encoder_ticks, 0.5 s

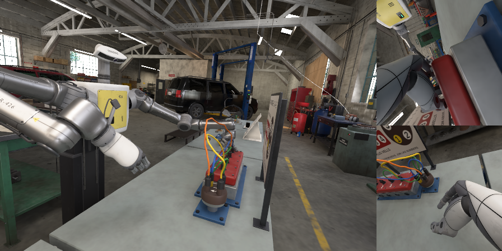R joints 76 100 -97 107 -35 37 -162, 523 -316 224, -24 77 -59, 90 -4 -42, 22, tips 14 24 134, 17 78 135, 7 47 80, -11 43 71. L joints 49 42 -9 44 123 -97 -163, 747 315 124, 64 -74 -23, 74 66 -7, 28, tips 13 -19 134, 16 -78 135, 7 -47 78, -11 -44 70. Torso joints 739. Base. Camera 871 -805 461, -34 92 -18, 93 36 8
2910,3182,946,3271,1648,2468,207,22,14,24,134,17,78,135,7,47,80,-11,43,71,2602,2528,1941,2552,3447,940,190,28,13,-19,134,16,-78,135,7,-47,78,-11,-44,70,739,0,0,2048

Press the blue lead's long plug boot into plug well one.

2910,3183,946,3272,1647,2468,207,22,15,24,134,17,77,135,6,47,79,-11,43,71,2575,2547,1951,2594,3462,941,208,24,14,-23,134,16,-78,135,7,-47,80,-11,-44,72,739,0,0,2048
